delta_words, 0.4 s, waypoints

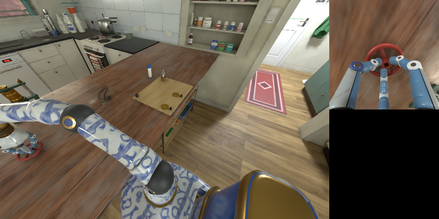R -652 521 237, -19 98 -1, -84 -16 52, 20, tips 0 -14 146, 19 12 146, -16 9 147. Base. Head -58 46. Camera 557, 0 72 70, 100 0 0

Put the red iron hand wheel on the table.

R down 13 tipaway 0 close 15t500515492i475487486m523495489 B500500500
